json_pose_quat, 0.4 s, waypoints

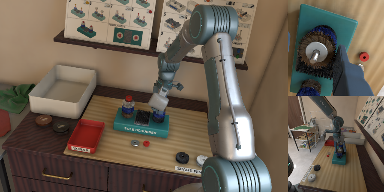R 596 132 142, 1 0 -100, -99 11 -1, 68. Camera -409 270 855, 84 -5 -54, 1 -99 11
{"arm": {"position": [0.596, 0.132, 0.142], "rotation": [0.003, -0.668, 0.744, -0.004], "gripper": 0.068}}

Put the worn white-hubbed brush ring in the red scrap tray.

{"arm": {"gripper": 0.028}}
